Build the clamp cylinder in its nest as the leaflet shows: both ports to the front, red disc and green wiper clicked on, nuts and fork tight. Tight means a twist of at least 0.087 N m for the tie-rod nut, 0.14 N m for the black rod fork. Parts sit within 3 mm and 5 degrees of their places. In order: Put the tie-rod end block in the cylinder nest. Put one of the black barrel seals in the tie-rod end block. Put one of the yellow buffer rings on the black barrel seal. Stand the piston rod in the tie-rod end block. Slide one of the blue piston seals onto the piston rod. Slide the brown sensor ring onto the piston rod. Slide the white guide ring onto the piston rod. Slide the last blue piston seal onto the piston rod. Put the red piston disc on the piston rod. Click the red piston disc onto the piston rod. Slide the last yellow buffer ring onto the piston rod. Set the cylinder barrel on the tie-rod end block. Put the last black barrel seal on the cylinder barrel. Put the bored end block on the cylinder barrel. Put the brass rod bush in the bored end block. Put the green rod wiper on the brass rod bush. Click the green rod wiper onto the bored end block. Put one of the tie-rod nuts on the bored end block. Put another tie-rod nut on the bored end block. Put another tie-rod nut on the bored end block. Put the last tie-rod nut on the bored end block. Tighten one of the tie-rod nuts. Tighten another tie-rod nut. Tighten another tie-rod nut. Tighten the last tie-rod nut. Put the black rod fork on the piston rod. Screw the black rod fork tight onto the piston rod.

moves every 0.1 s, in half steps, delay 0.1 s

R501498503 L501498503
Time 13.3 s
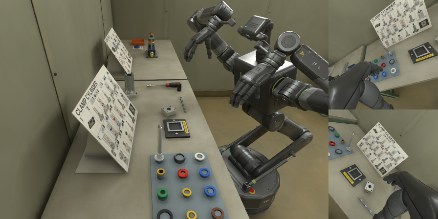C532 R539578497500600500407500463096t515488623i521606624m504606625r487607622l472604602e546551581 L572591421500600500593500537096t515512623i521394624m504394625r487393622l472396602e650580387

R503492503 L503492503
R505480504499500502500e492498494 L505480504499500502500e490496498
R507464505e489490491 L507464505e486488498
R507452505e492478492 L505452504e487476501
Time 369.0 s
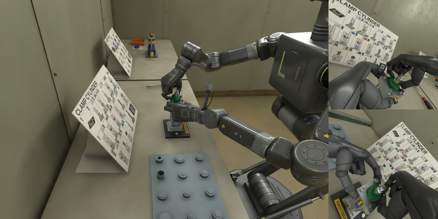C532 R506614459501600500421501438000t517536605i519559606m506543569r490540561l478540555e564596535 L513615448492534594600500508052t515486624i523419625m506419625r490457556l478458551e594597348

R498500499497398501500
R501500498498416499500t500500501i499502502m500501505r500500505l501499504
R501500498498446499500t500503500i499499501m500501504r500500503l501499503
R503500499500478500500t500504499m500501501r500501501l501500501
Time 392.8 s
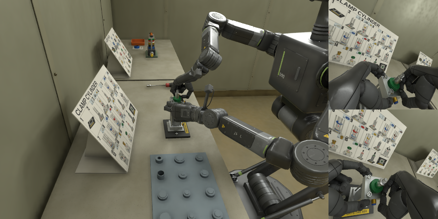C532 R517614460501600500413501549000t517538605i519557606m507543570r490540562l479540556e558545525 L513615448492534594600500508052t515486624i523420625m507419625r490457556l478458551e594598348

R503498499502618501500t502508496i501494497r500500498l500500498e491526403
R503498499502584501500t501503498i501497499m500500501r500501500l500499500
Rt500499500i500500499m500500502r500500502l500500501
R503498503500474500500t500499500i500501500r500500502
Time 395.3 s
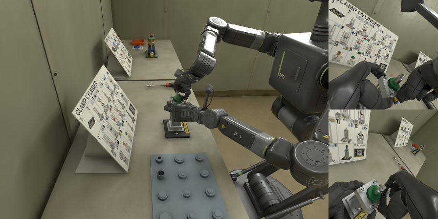C532 R517614460500600500455500589000t517537605i519557606m506543567r490540560l479540554e556550509 L513615448492534594600500508052t515486624i523420625m507419625r490457556l478458551e594598348

R502500505501446498500t500497501i500502500e503482538
R500500504500404500500r500500501
R500500504500384500500t500499500e512474590
R500500504500388500500t500499500
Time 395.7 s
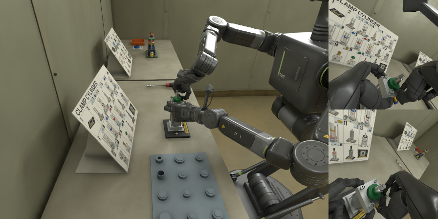C532 R517614460500600500433500575001t517535606i519559607m506543569r490540561l478540555e557547515 L513615448492534594600500508052t515486624i523420625m507419625r490457556l478458551e594597348

R500500504500402500500
R501498503498428499500i500497501m500500505r500500504l500499504 Lt504464491i499520497m499518496
R502498501498460499500t501504499i500498500
R502500501500494500500t501508497i500495498m500501501r500501501l501500501
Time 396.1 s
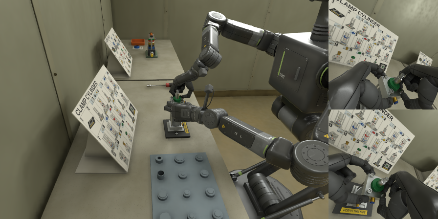C532 R517614460500600501401500517002t517534606i519559607m506543570r490540562l478539556e559546531 L513615448492534594600500508052t515486624i523420625m506419625r490457556l478458551e594598347

R502500501500532500500t502513494i502492495m500500497r500500497l501501497e494496469
R503500499500566500500t501511495i501492496l501501497
R503498499500596500500m500500497r500500497l501500498
R503498499500612500500m500500497r500500497l500500498e485514402
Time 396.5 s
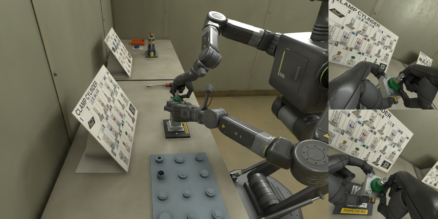C532 R517614460501600500405501533000t517537605i520557606m506543570r490540562l479540556e559545527 L513615448492534594600500508052t516486624i524420625m506419626r490457556l478458551e594597347

R503498499502622501500m500500497l500500498
R503498499502604501500t502506497i501495498m500500499r500500499
R502498501502562501500t500501499i500499499m500500501r500500501l500500501
R501498503500506500500t500499500i500500499m500500502
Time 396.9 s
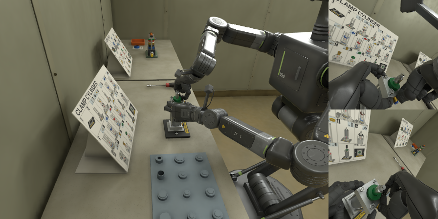C532 R518614460500600500454500589000t517538605i519557606m506543567r491540560l479540554e556550509 L513615448492534594600500508052t516486624i524420625m506420626r490457556l478458551e594597348

R500498504500446500500t500498500i500501499e502482536
R500498504500404500500i500501500r500500501
R502498505500384500500e510476593
R500498504498386499500
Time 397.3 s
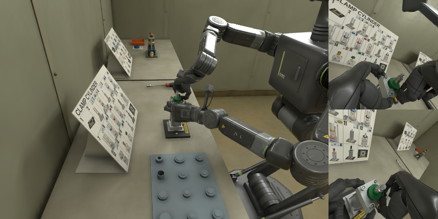C532 R517614460500600501434500575001t517535605i519559606m506543569r491540561l479540555e557548514 L513615448492534594600500508052t516486624i524420625m506420626r490457556l478458551e594598348

R500498504498402499500e517490588
R501498503500430500500t501503499i500499500m500500505r499500504l500499504
R501498503499462502500t502508497i501495498m500500502r499500502l500500502
R500498500497496501500t502512495i501491497m500501498r499501498l500501499
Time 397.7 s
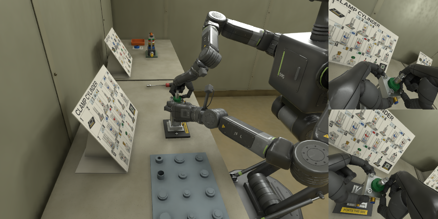C532 R517614460501600501401500517001t517535606i519559606m506543570r490540562l479539556e559545531 L513615448492534594600500508052t516486624i524420625m506420626r490457556l478458551e594598347

R502498501498532499500i501492496m500500497r500500497l501501497
R502498501500566500500m500500497r500500497
R503498499500596500500t501510495i501492497m500500497r500501497l501501498e483504412
R503498499502614501500r500501497l500501498
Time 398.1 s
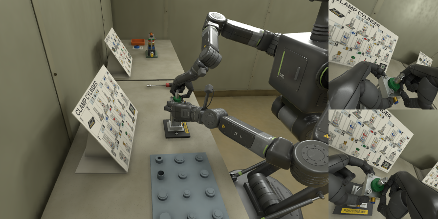C532 R517614460501600500405501532000t517538605i519557606m506543569r490540561l479540555e558546528 L513615448492534594600500508052t516486624i524420625m506420626r490457556l478458551e594598347

R503498499502620501500m500500497
R503500499502606501500t501506497i501495498m500500499r500500499e495524415
R504500502500562500500t500501499i500499499m500500501r500500501l500499501
R503498503500508500500t501499500i500501500m500500502 Lt502463490
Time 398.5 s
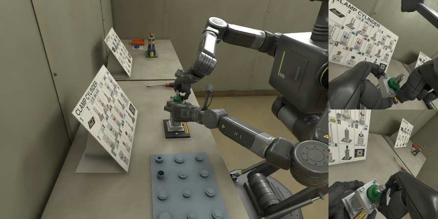C532 R517614460500600500454500589000t517538606i519557607m507544565r490541558l478541553e556549509 L513615448492534594600500508052t516486624i524420625m506420626r490457556l478458551e594598348

R500500504501446498500t501498500i500502500
R500500504501404498500
R500498504500386500500e509478591
R500498504498388499500
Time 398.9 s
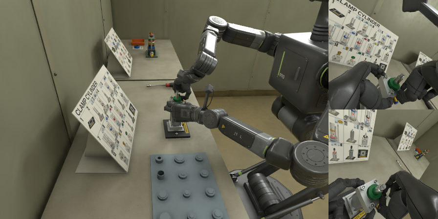C532 R517614460501600501433500575001t517535606i519559606m507544567r490541560l478540554e557548514 L513615448492534594600500508052t515486624i524420625m506420626r490457556l478458551e594598348

R501500503498402499500t499500500e516492585
R501500503500428500500i500497501m500500507r500499507l501499506
R501498503499460502500t500504499i500498500r500499506l501499505
R502498501498496499500t502509497i501495498m500500503r500500502l501500502
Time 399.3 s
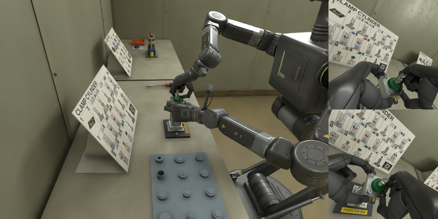C532 R517614460500600501401500516002t517535606i519559606m507543568r490541561l478540555e559545531 L513615448492534594600500508052t515486624i524420625m506420626r490457556l478458551e594598347

R503500499498534499500t502513494i502492495m500500497r500500497l501500497
R503500499500568500500t501508496i501494497m500500497r500500497l501500497e487502438
R503498499500596500500m500500497r500500497l500500498
R503498499500612500500t502508496i501494497m500500497r500500497l500500498e485514402
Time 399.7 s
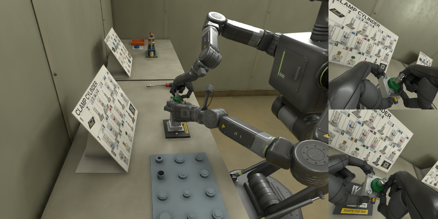C532 R517614460501600500406501533000t517538605i519557606m507543570r490540562l479539556e558546527 L513615448492534594600500508052t515486624i524420625m506420626r490457556l478458551e594598347

R503498499502620501500t502510495i501493496m500500497l500500498
R503498499502604501500t501506497i500496498m500500499r500500499
R502498501502564501500t500501500i500499500m500500502r500500501l500500501
R501498503500506500500t500499500i500501500
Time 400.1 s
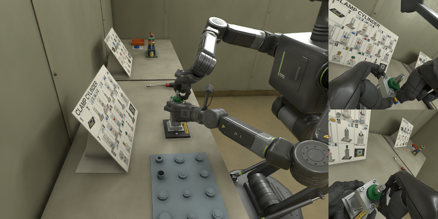C532 R517614460500600500454500589000t517538605i519557606m507543567r490540560l479539554e556550509 L513615448492534594600500508052t515486624i524420625m506420626r490457556l478458551e594598348

R502498505500446500500t500498500i500501500r500500502e502482536
R500498504500404500500
R500498504500386500500t500499500e510474589
R500498504500388500500
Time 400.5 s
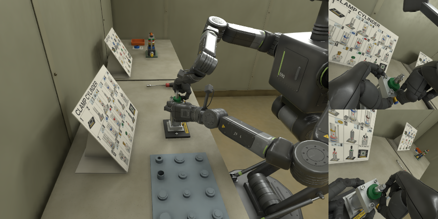C532 R517614460500600500433500574001t517535606i519559606m507543569r490540561l479539555e557548515 L513615448492534594600500508052t515486624i524420625m506420626r490457556l478458551e594597348

R500498504500404500500e516492585
R501498503498428499500t501502500i500500501m500500505r500500504l500500504
R501498503498460499500t501506498i500496499m500500503r500500503l500500503
R502498501498494499500t502510495i501493497m500501499r500501499l500501500
